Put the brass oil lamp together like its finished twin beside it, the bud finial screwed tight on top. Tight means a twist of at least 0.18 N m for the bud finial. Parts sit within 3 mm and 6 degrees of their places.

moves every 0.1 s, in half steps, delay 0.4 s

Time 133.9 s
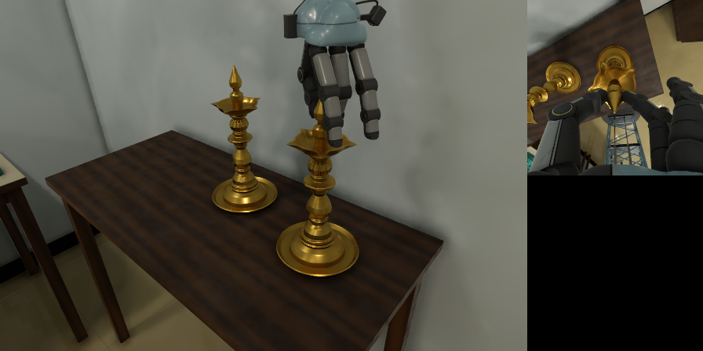C530 R522548395500600500515500401021t500476676i530595677m500520678r470595677e440397391

R496498499500594500500
R496498499500594500500
R496498500500592500500
R497498501500590500500
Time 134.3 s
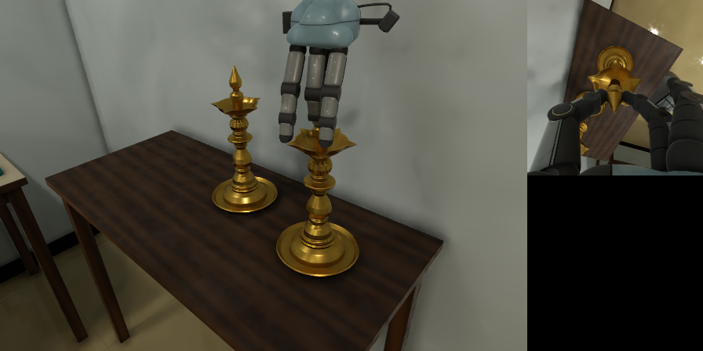C530 R522548395500600500445500416021t500476676i530595677m500520678r470595677e435402400

R497496501500590500500e478532539
R497498501501588498500
R499498502501560498500
hold
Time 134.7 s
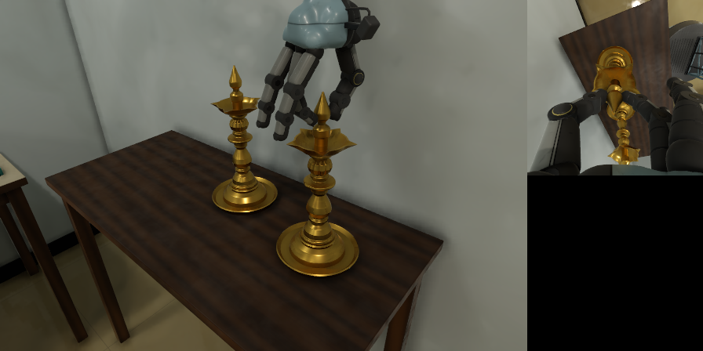C530 R522548395500600500404500471021t500476676i530595677m500520678r470595677e430409409

hold
R500496500
R500496500500500500500t500512496m500482493
R498498499t500505498m500492497
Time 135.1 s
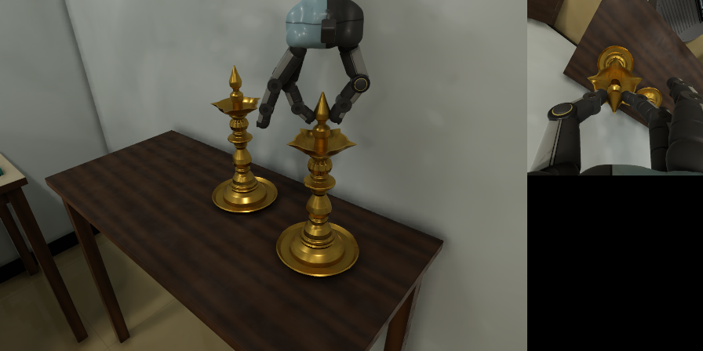C530 R522548395500600500401500515021t500476676i530595677m500520678r470595677e428413414

R499498497500498500500t500499500m500501500
R499498497500486500500
R499500497500474500500m500501500
R499500497500450500500t500499500m500501500
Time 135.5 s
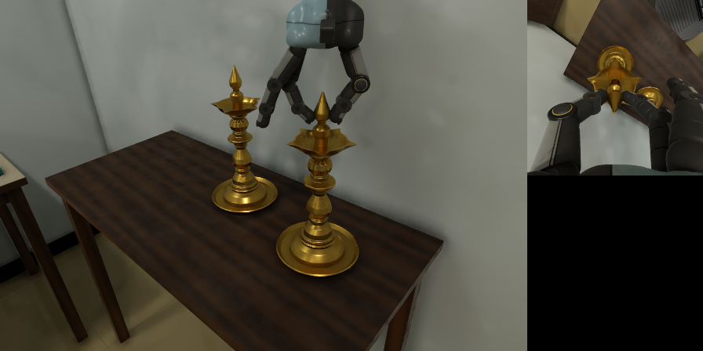C530 R522548395500600500401500516021t500475676i530595677m500520678r470595677e428413414

R500500500500426500500t500498500m500502500e511478477
R500500500498412499500t500495500i500507497m500506500r500507497
R497500501498408499500t500494500i500517491r500517491
R500498500499408502500i500519489r500518489
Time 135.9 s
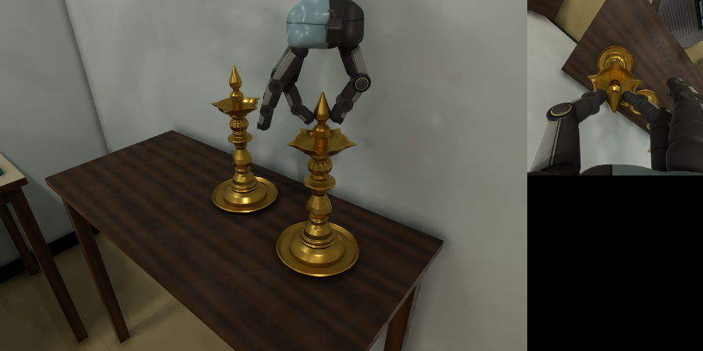C530 R522548395500600500400500495025t500473676i530595677m500522678r470595677e429411411

R501498498499408502500t500499500i500516490r500515490
R500500500500408500500t500501500i500512491r500512491
R500500500500406500500i500510491r500512491
R501498498500404500500i500506495r500509493
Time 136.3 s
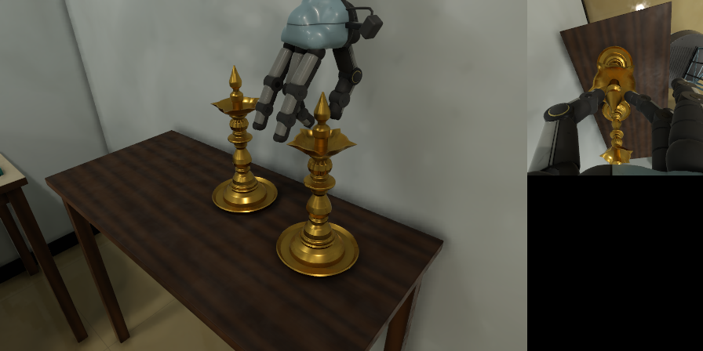C530 R522548395500600499426500433036t500468676i530608670m500527678r470608670e433405404

R503498499499404502500i500508493r500506495
R502500501499404502500i500508493e521482463
R501500503500402500500i500504496
R501500503500402500500
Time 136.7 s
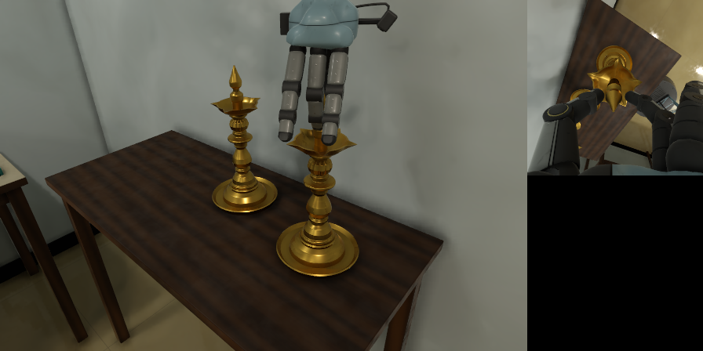C530 R522548395500600499479500402036t500469676i530618663m500528678r470621660e437400397

R500498500500400500500
R500500500499398502500
R500498500499400502500
R500500500500400500500
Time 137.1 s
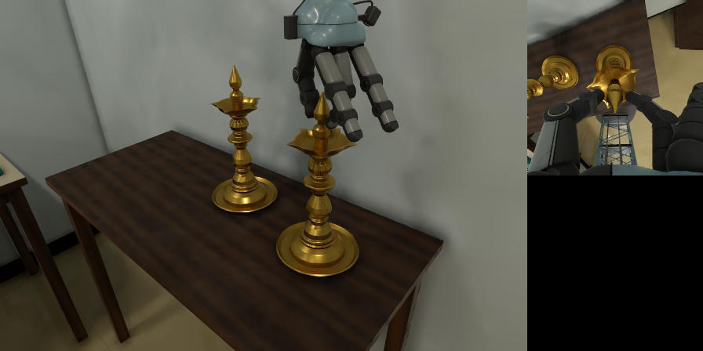C530 R522548395500600499551499414035t500469676i530624657m500528678r470624657e442395388

R500500500500398500500
R500500500499396502500
R500500500499396502500
R498500499500396500500
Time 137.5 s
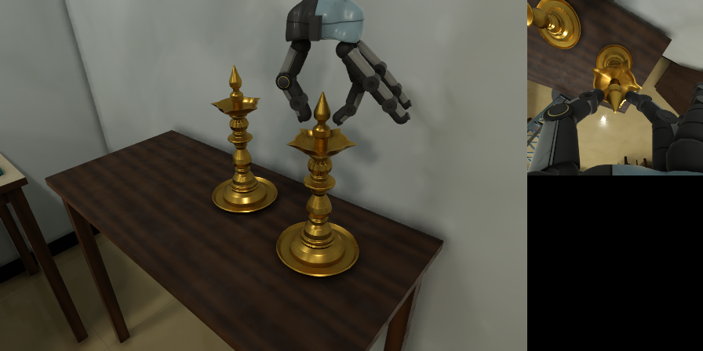C530 R522548395500600499598499482035t500469676i530625657m500528678r470624657e448391376

R498498499500394500500e523494458
R498498499499394502500
R500500500499394502500
R500502500499394502500
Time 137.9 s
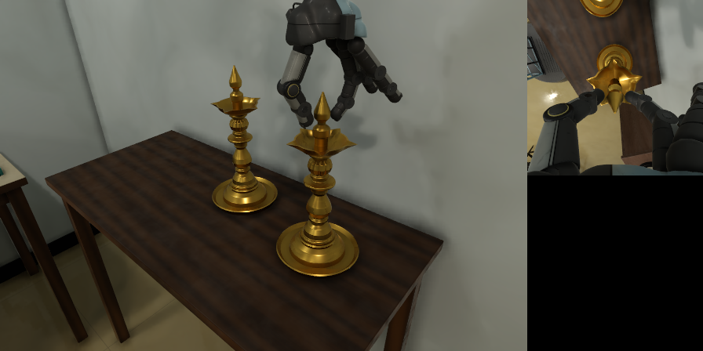C530 R522548395501600499582500558035t500469676i530625657m500528678r470624657e454390366

R498500499500394500500
R498500499500394500500
R499500497499396502500
R501500498499398502500
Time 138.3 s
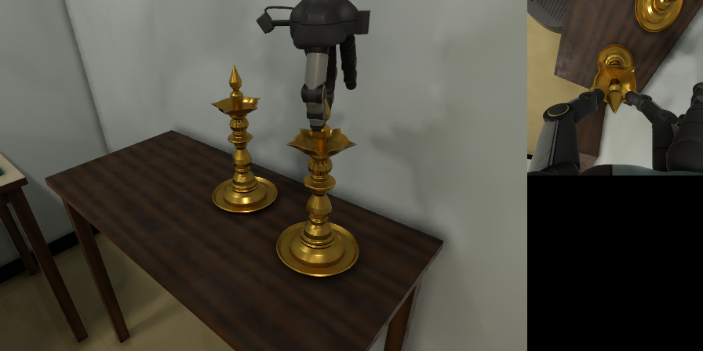C530 R522548395500600499524501597035t500469676i530625657m500528678r470624657e458389359

R500500500502398501500
R500500500500398500500e521510459
R501500498500400500500
R500500500500400500500
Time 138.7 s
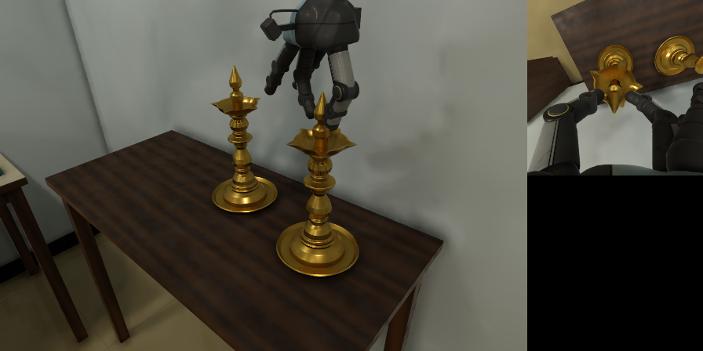C530 R522548395500600499439501579035t500469676i530625657m500528678r470624657e465391346

R501500498500402500500
R499500497500434500500
R500500500500474500500
hold
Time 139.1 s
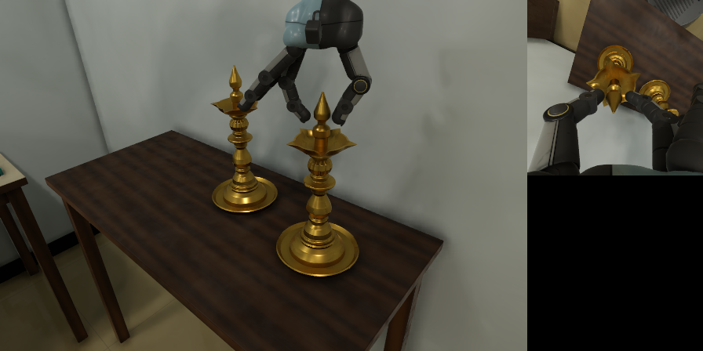C530 R522548395500600500401500514035t500469676i530625657m500528678r470624657e470393336

hold
Rt500502500m500498500
Rt500506500m500495500
R500498500m500494500
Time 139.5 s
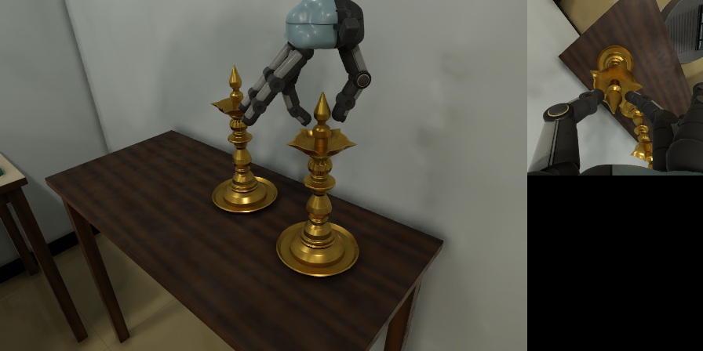C530 R522548395500600500401500484035t500469676i530625657m500528678r470624657e472395332

R500498500t500506500m500494500
Rt500503500m500494500
Rt500501500m500494500
Rt500505498m500494498
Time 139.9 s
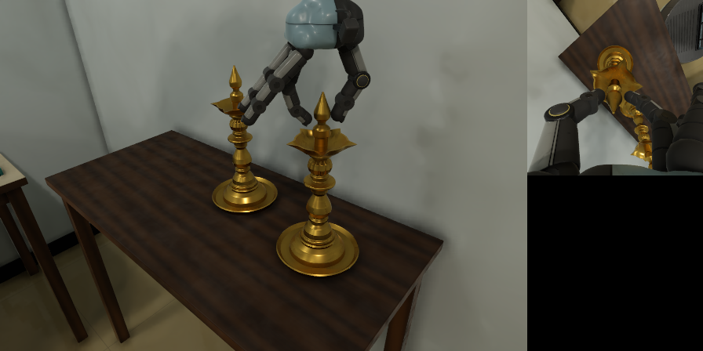C530 R522548395500600500401500484028t500473676i530625657m500524678r470624657e472395333

Rt500515494i500495505m500480491r500497502
R500500500500502500500t500525489i500493506m500467483r500494505
R500500500500534500500t500528487i500493506m500462479r500490508
R497498501500572500500t500528488i500492506r500492506
R497498501500596500500i500492506r500494504
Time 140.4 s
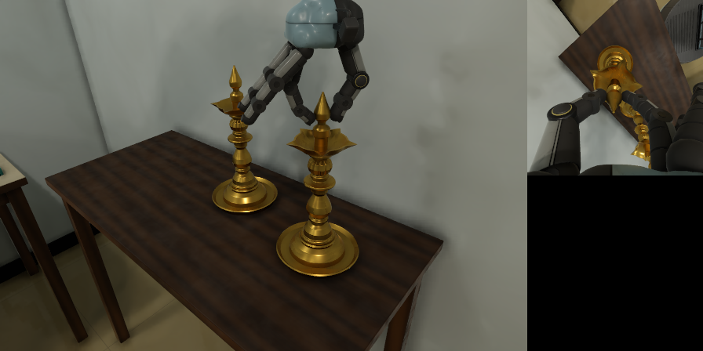C530 R522548395500600500401500485022t500475676i530624657m500520678r470624658e472395332

R499496502500602500500i500492506m500463480r500498502
R500496500500604500500i500492505
R500496500501604498500i500492505r500502499
R500496500501602498500i500492505
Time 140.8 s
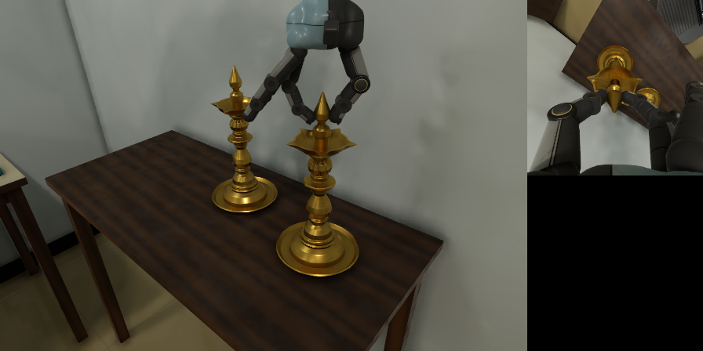C530 R522548395500600500404500529020t500476675i530615665m500519678r470608670e470393338

R500496500500602500500t500526489i500492505r500499501
R500496500500604500500
R500496500500604500500
R500496500500602500500e470494553
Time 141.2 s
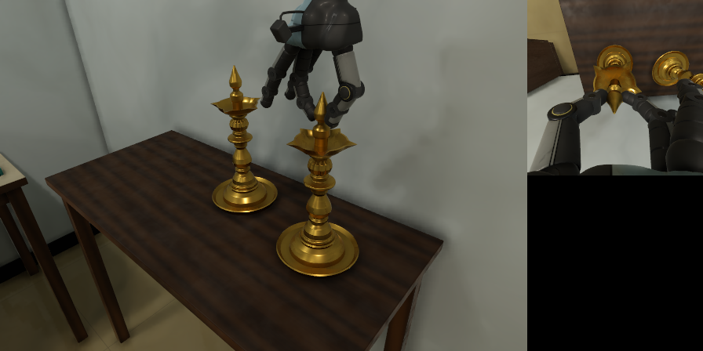C530 R522548395500600500453500588020t500476675i530605671m500520678r470609670e464390348

R500496500500602500500
R500496500498602499500
R501496498498602499500
R501496498501602498500
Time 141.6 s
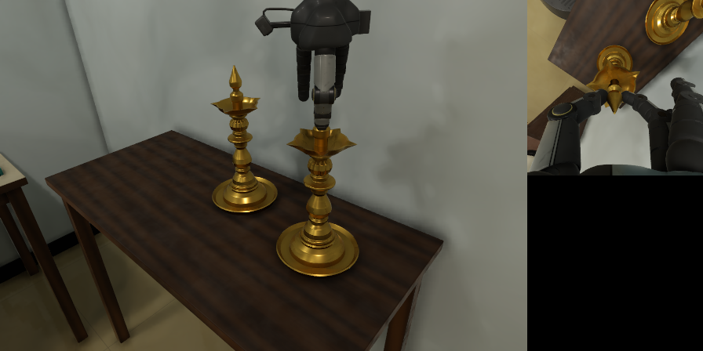C530 R522548396499600500529500596020t500477675i530600675m500520678r470607671e459390358

R499496497501602498500
R499496497500604500500
R499496497500604500500
R499496497500602500500
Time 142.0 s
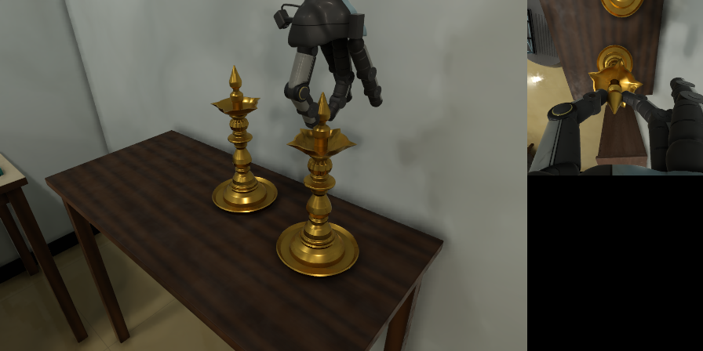C530 R522548396500600500588500548020t500476675i530600675m500520678r470607671e453390368

R499496497500602500500
R497496497500602500500
R497496497500602500500
R497496497500600500500
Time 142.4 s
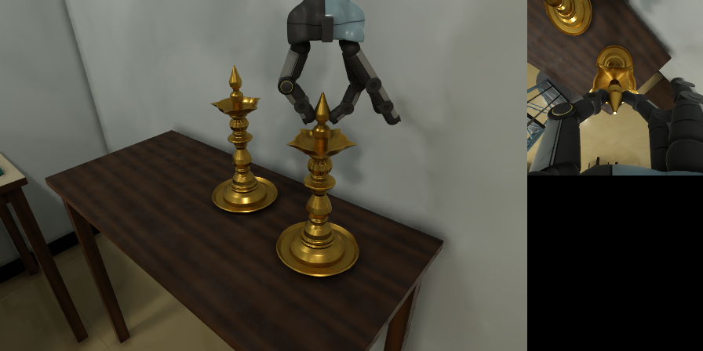C530 R522548396500600500596500472020t500477675i530600675m500520678r470607671e448392377

R497496497500598500500
R497496497500598500500
R495496496500596500500
R494496498500596500500
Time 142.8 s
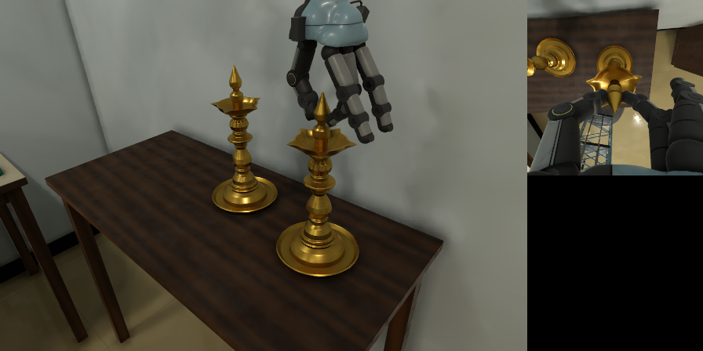C530 R522548395500600500557500418020t500476675i530600675m500520678r470607671e444394384

R494496498500594500500
R496496499500594500500e471528547
R496496499500594500500
R496496499500588500500
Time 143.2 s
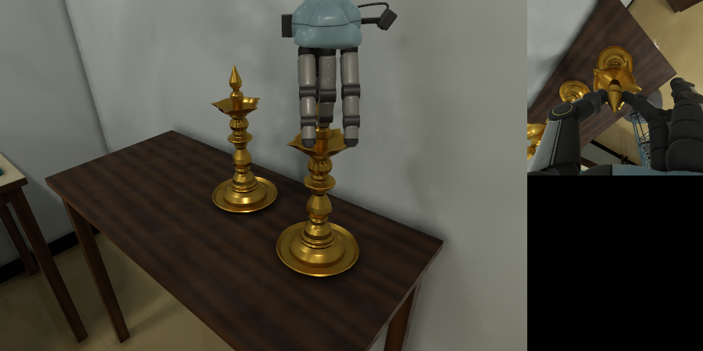C530 R522548395500600500478500402020t500476676i530600675m500519678r470607671e438399396

R496496499500582500500
R496496499500572500500
R496496499500560500500
R497496497500548500500
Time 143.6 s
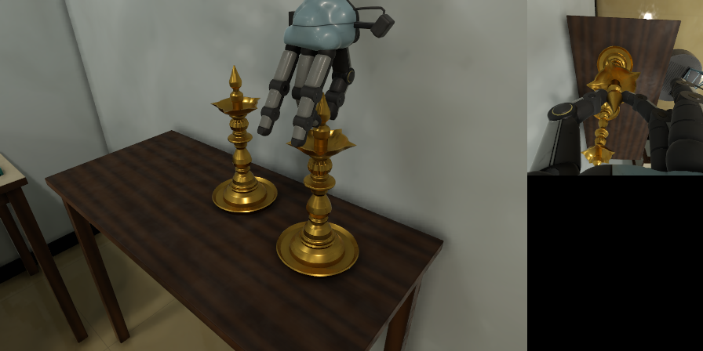C530 R522548395500600500420500439020t500476676i530600675m500519678r470607671e433406405

R497496497500538500500
R497496497500524500500
hold
hold
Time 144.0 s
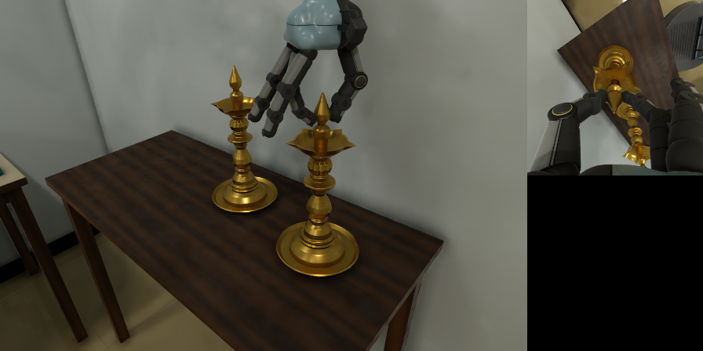C530 R522548395500600500402500478020t500476676i530600675m500519678r470607671e430409410

R499498497t500524490m500465482
Rt500511496m500483493
Rt500499500m500499500
Rm500501500
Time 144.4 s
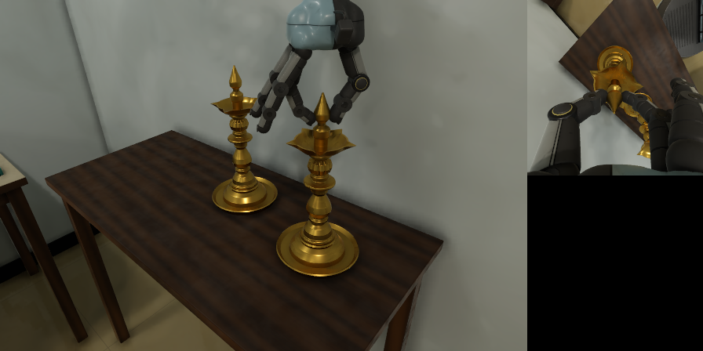C530 R522548395500600500400500492020t500476676i530600675m500519678r470607671e429411411

R497492497t500499500
R498484499m500500499
R498472499t500499499m500501499
R498460499t500496499i500505497m500506499r500503498e480482496
R496446499t500492499i500514491m500510500r500509494e475476492
R493436497t500489500i500519487m500513501r500512491e471468486
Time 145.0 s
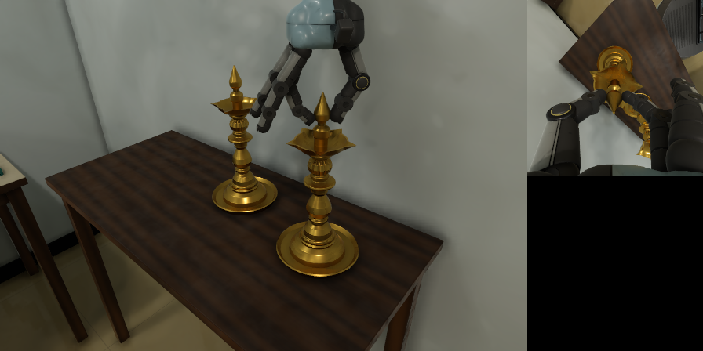C530 R522548395500600500400500492025t500473676i530600675m500521678r470607671e429411411

R488432493t500488501i500518487m500513501r500510492e468462483
R483432489t500487500i500513490m500512500r500509493e464460482
R470442484t500487500m500512500r500508493
R459452477t500487500i500504497m500512500r500505496
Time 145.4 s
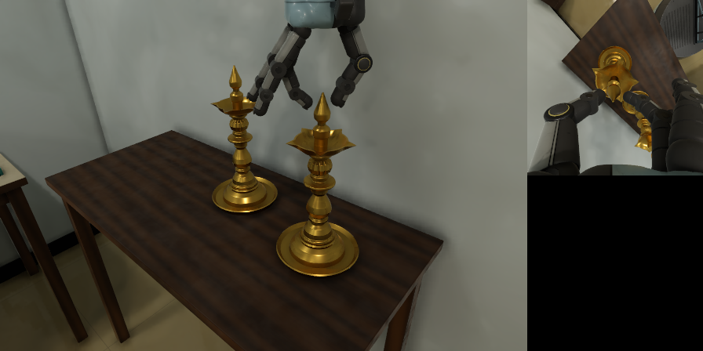C530 R521539395500600500400500492032t500470675i530604672m500526677r470610669e425407410

R458466475t500490500i500502498m500510500r500505496
R461478478t500494500r500504496
R472490484r500503497
R482496491i500504497
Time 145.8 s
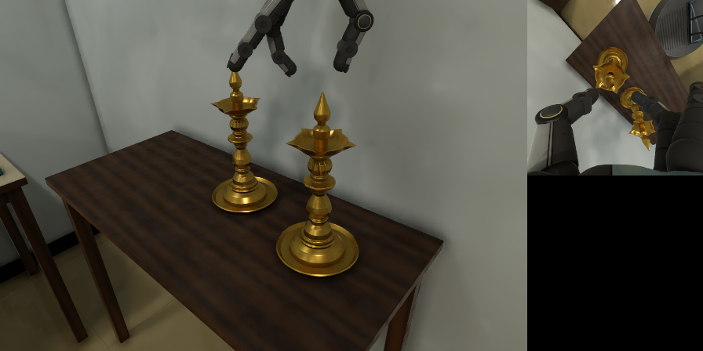C530 R517525393500600500400500492060t500457676i530622659m500540678r470619662e418398405

R493498495
Ri500504496
Ri500501499
hold
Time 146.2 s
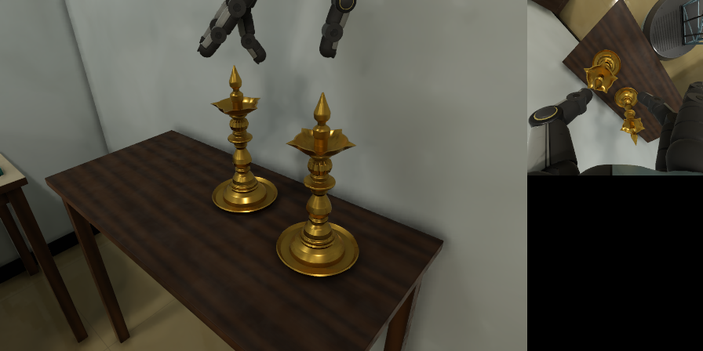C530 R508520388500600500400500492079t500448676i530621660m500550678r470624657e410391401

hold
hold
hold
hold
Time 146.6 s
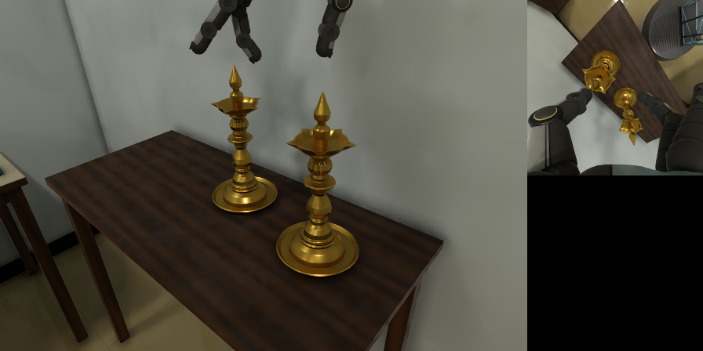C530 R508520388500600500400500492079t500448676i530625656m500550678r470625657e410391401

hold
hold
hold
hold
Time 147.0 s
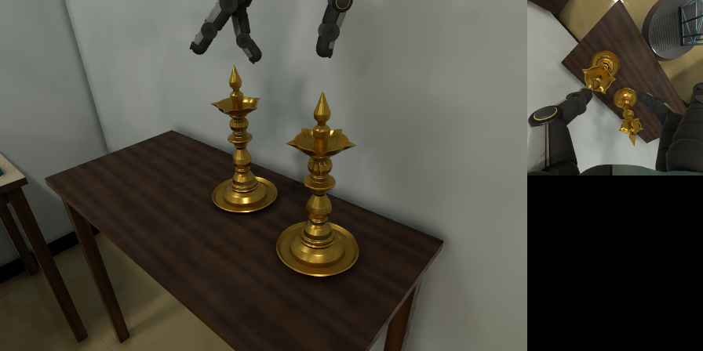C530 R508520388500600500400500492079t500448676i530625657m500550678r470625657e410391401

hold
hold
hold
hold
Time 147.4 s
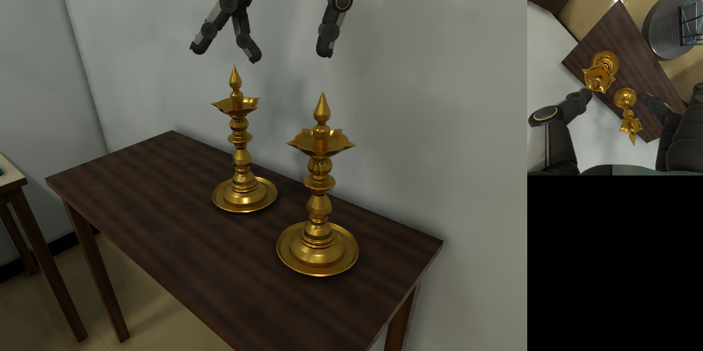C530 R508520388500600500400500492079t500448676i530625657m500550678r470625657e410391401

done
